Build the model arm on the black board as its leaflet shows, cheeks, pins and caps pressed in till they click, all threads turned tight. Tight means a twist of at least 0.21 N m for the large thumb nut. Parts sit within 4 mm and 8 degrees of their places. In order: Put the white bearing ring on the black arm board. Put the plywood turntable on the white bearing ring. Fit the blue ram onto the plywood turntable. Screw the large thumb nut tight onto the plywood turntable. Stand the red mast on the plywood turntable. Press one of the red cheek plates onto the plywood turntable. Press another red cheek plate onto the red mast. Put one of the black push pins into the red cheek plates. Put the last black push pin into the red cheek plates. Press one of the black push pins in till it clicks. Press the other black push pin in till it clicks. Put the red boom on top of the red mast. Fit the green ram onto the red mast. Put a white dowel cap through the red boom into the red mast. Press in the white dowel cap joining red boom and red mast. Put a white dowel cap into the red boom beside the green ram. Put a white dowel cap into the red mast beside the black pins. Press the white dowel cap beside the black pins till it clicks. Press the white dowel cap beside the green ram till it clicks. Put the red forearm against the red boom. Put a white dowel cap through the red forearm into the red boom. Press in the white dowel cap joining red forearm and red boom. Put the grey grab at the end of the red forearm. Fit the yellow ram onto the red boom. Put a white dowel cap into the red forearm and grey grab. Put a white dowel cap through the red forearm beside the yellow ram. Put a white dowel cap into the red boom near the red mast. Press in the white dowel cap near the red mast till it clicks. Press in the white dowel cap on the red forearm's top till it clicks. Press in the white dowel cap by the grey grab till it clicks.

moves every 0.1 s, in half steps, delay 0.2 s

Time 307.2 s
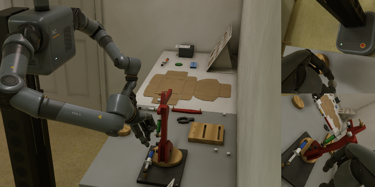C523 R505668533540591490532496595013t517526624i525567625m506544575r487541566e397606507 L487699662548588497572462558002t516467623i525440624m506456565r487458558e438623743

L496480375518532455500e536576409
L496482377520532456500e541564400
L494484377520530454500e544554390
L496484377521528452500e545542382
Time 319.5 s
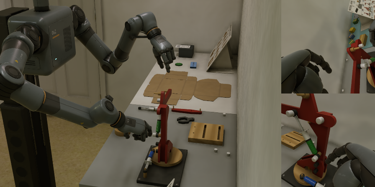C523 R490681563506593537600495498048t517502623i527590625m506544575r487541567e396595505 L525626611523597498446514583034t517489623i527419625m506456574r487460566e462644682

R452524573456466501500 L494530452489442515500e514488488
R465518554463476503500 L491538455489442515500e512490481
R475512532476486503500 L488546457491442516500e512488481
R487504515491492501500 L487554460493444515500e515484486
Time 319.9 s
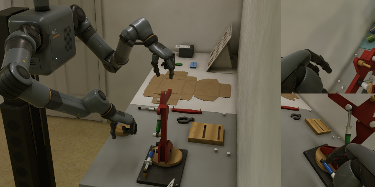C523 R479686577500600505597499524048t517502623i527590625m506544575r487541567e404598506 L524633601511599497414511550034t517489623i527419625m506456574r487460566e465641679

R496500505498496501500 L489554469495452511500e516484490
L492548479497462510500e513488491
L497532491498476506500e507494492
L499514498499488502500e501498496
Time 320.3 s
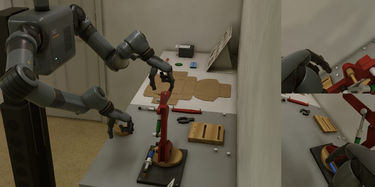C523 R477687579499600500596501528048t517502623i527590625m506544575r487541567e406598507 L521645594502600496401503515034t517489623i527419625m506456574r487460566e468638676

L498506499499496502500
hold
hold
hold
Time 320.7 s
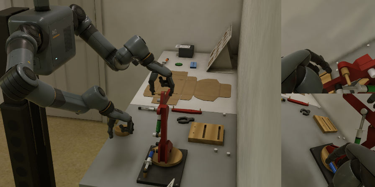C523 R477687579499600500596501528048t517502623i527590625m506544575r487541567e406598507 L521647594501600496400502509034t517489623i527419625m506456574r487460566e468638675

L500520500t500495500i500504500
L498540499t500494500i500505500
L498538501i500505500
L500524500t500496500i500505500
L500512500t500497500i500505500
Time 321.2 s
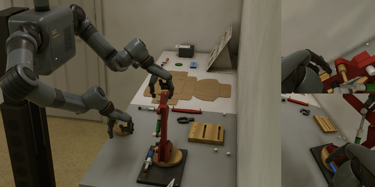C523 R477687579499600500596501528048t517502623i527590625m506544575r487541567e406598507 L520652593501600496400501509028t517484623i526423625m506456574r487460566e466640677

Lt500497500i500505500
Lt500497500i500505500
Lt500496500i500505500
Lt500501500i500501500
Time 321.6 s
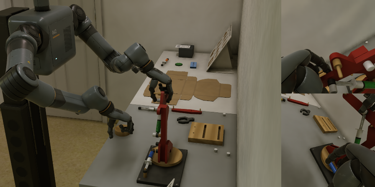C523 R477687579499600500596501528048t517502623i527590625m506544575r487541567e406598507 L520655593501600496400501509022t517481623i526428625m506456574r487460566e466640677

Lt500493499i499507498m500500499r500500499
Lt502483496i499516495m500500497r500500497
Lt502473493i498525491
Lt503472492i498526491m500500497r500500497
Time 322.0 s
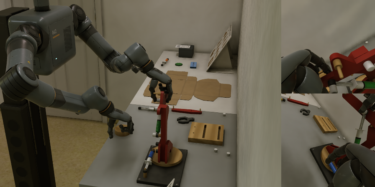C523 R477687579499600500596501528048t517502623i527590625m506544575r487541567e406598507 L520654593501600496400501509019t516479623i526431624m506456573r487460565e466640677

Lt504473492i498527490m500500497r500500497
Lm500500497r500500497
Lm500500497r500500497
Lm500500497r500500497
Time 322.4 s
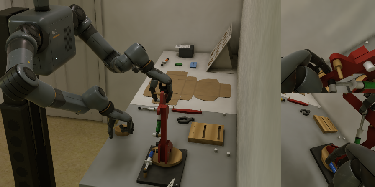C523 R477687579499600500596501528048t517502623i527590625m506544575r487541567e406598507 L520654593501600496400501509017t516477623i526431624m506456569r487460561e466640677

Lm500500497
Lm500500497r500499498
Lt503485497i499516496m500500499
Lt500499500i500502500m500500502r500500501
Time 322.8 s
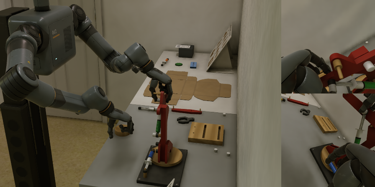C523 R477687579499600500596501528048t517502623i527590625m506544575r487541567e406598507 L520654593501600496400501509017t516477623i526431624m506456566r487460558e466640677

Lt500501500i500499500
Lt500501500i500499500
Lt500502500i500499500
Lt500502500i500498500
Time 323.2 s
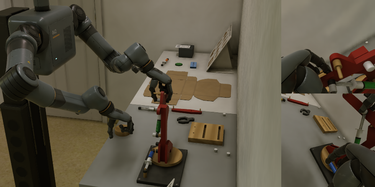C523 R477687579499600500596501528048t517502623i527590625m506544575r487541567e406598507 L520654593501600496400502509021t516479623i526428625m506456568r487460559e466640677

Lt501508500i501492500m500500502r500500503
Lt501508500i501491500m500500505r500500505
Li501494500m500500505r500500505
Lm500500504r500500504
Lm500500503r500500503
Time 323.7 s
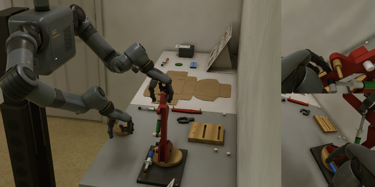C523 R477687579499600500596501528048t517502623i527590625m506544575r487541567e406598507 L520654593501600496400501509032t517487623i527420625m506456572r487460564e466640677

hold
hold
hold
R503500471501494490500 L499478502
R507502437501488482500 L500452506498502499500
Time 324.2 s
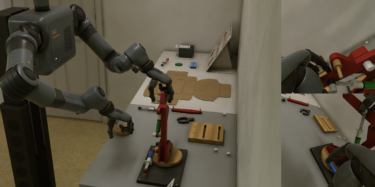C523 R477687579499600500596501528048t517502623i527590625m506544575r487541567e406598507 L520654593501600496400501509033t517488623i527420625m506456575r487460566e466640677

R511502409499482475500 L504432520496510499500
R517502396497480470500 L513426540496518499500
R516504407492482472500 L521452561494524498500e508494557
R516504421488486478500 L526484573492524500500e494506575
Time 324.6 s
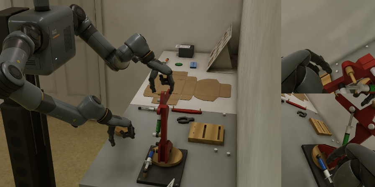C523 R481687561518598500591483539048t517502623i527590625m506544575r487541567e392596505 L522641598502600494401503517033t517488623i527420625m506456575r487460566e469638679

R519502433486490479500 L528500580491524501500
R513500437486490479500 L530514593490528499500
R505500437488492479500 L532528608490534499500
R498500453491496487500 L526540613492538498500
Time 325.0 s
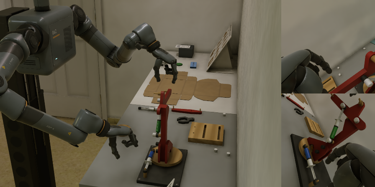C523 R485687547532594494583474549048t517502623i527590625m506544575r487541567e382602506 L527639613500599487406504533033t517488623i527420625m506456575r487460566e467639692

R498498479495500494500 L522548611495540496500
R504498495 L518564604499546496500
L512580591504552495500
L503590566508556494500
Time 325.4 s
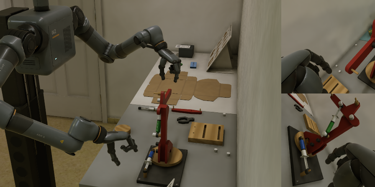C523 R485687538540591490580471553048t517502623i527590625m506544575r487541567e371613511 L533651640498599483423509563033t517488623i527420625m506456575r487460566e453640718

L497594537512560493500
L498600508514562494500
L501602490515562492500
L505586491512552493500
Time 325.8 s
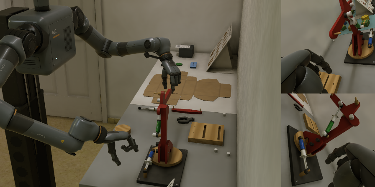C523 R485687538540591490580471552048t517502623i527590625m506544575r487541567e371613511 L533672650497600492459506591033t517488623i527420625m506456575r487460566e453636723

L508562500507538496500
L505534504504522499500
L501514502502510499500
hold
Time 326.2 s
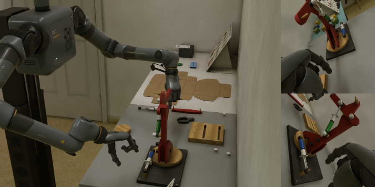C523 R485687538540591490580471552048t517502623i527590625m506544575r487541567e371613511 L534687649498600499488501599033t517488623i527420625m506456575r487460567e459635718

hold
hold
hold
B503500502
B512500508
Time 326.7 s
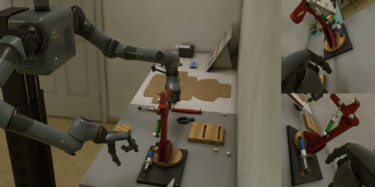C523 R485687538540591490580471552048t517502623i527590625m506544575r487541567e371613511 L534688649499600500489500599033t517488623i527420625m506456575r487460567e459635718

B526500517
B540501526
L510508501 B550502533
R510504501 B556502536
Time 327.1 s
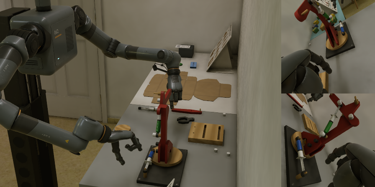C523 R491686539541591491579470554048t517502623i527590625m506544575r487541567e379613510 L538686651500600500487500599033t517488623i527420625m506456575r487460567e463635718

B557502535
B554502532
R496498501 B547501528
B536501521
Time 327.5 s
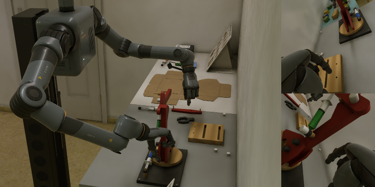C523 R526687546541591495573471562048t517502623i527590625m506544575r487541567e416613505 L560688663499600500476500597033t517488623i527420625m506456575r487460567e476635721

B523500513
R492496498 L494496498 B509500505
hold
hold
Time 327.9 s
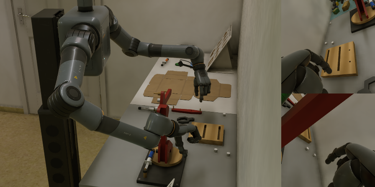C523 R549688553541591498568471567048t517502623i527590625m506544575r487541567e441613504 L574688672498600499470500595033t517488623i527420625m506456575r487460567e486635724

hold
L504502501
hold
hold
